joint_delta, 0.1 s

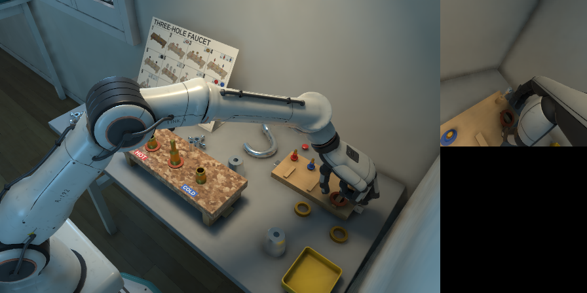R joints 26 40 72 -49 51 49, 715 -407 62, 0 0 -100, 37 -93 0, 58, tips 21 27 176, 34 107 178, 9 107 178, -14 57 94, -30 55 84. Torso joints 392. Base. Camera 86 -519 777, 54 47 -70, 66 -76 -1

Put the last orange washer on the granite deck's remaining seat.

R500500506498495506501t500500500r500500500l499501499 B500500500
